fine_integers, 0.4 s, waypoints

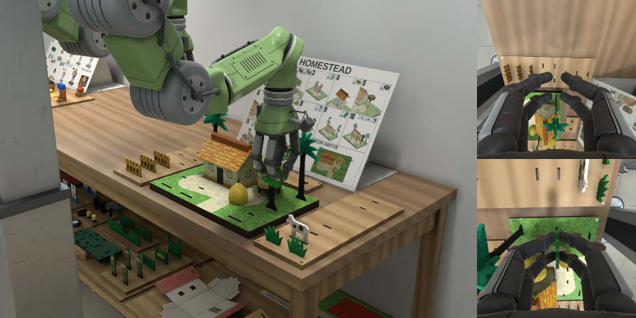R 388 -140 95, -1 1 -100, -100 -1 1, 0, tips 18 -6 145, 18 8 146, -18 8 146, -18 -6 146. L 472 301 187, 0 0 -100, 100 1 0, 12, tips 18 14 147, 18 -14 147, -18 -14 147, -18 14 147. Base. Camera -409 -874 535, 64 68 -35, 73 -69 0
38779,-14032,9485,22301,-22055,-196,0,1838,-592,14539,1842,836,14576,-1842,789,14585,-1842,-638,14591,47159,30138,18691,22153,22264,-64,1177,1849,1393,14652,1842,-1383,14654,-1842,-1422,14652,-1842,1401,14679,0,0,0

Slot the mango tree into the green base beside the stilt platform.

38819,-14055,9075,22302,-22075,-202,0,1839,-349,14389,1842,383,14371,-1842,341,14385,-1842,-192,14393,47159,30166,18679,22150,22261,-63,1206,1849,1345,14610,1842,-1417,14665,-1842,-1434,14647,-1842,1399,14684,-6,-7,-3
